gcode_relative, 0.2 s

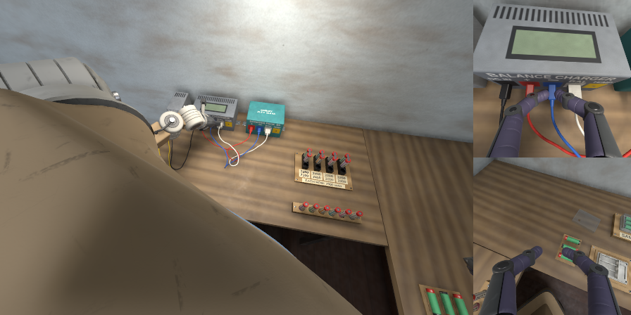R 425 -378 1018, 52 -37 -77, -58 -82 0, 31, tips 0 -24 146, 0 24 146. L 363 520 878, 52 31 -80, 61 -79 9, 6, tips 0 11 144, 0 -11 145. Base. Head 45 60. Camera 59 46 1512, 35 36 -86, 71 -70 0

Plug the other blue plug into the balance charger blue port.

T1 G91 G1 X0.5 Y0.1 Z-0.2 A0.0 B0.0 C0.0 S31.4
T2 G91 G1 X-0.3 Y-1.4 Z-0.1 A0.0 B0.0 C0.0 S5.9
T2 M100 (thumb) 0.0 21.2 11.7
T2 M100 (index) 0.0 -30.9 18.7
M100 (base) 0.3 0.2 0.0
